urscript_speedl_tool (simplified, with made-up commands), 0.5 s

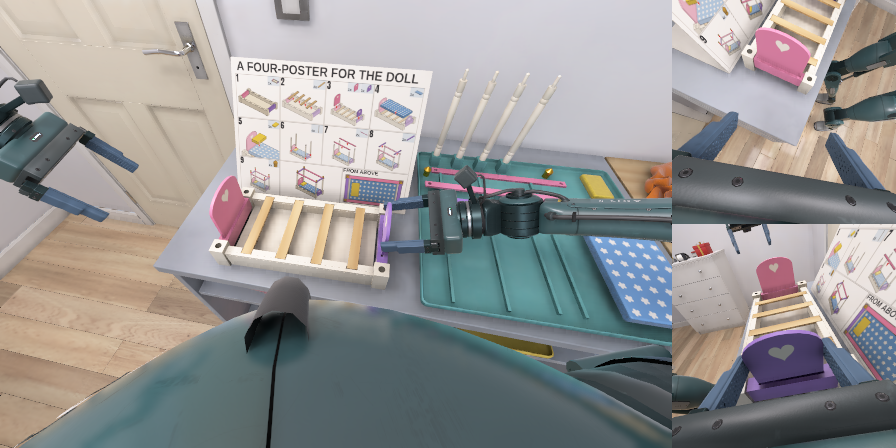R 101 398 306, -93 34 16, 17 -1 99, 87. L -379 319 326, 57 82 3, 5 0 -100, 107. Base. Head -9 52. Camera 491, 0 79 61, 100 0 0

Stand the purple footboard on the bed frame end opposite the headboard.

right: speedl(in_tool([-0.017, 0.000, 0.007, 0.00, 0.00, 0.00]), a=5)
right: rq_move(77)
left: speedl(in_tool([0.000, 0.000, 0.000, 0.00, 0.00, 0.00]), a=5)
left: rq_move(6)
set_base([0.000, 0.000, 0.000])
set_head([0.00, 0.00])
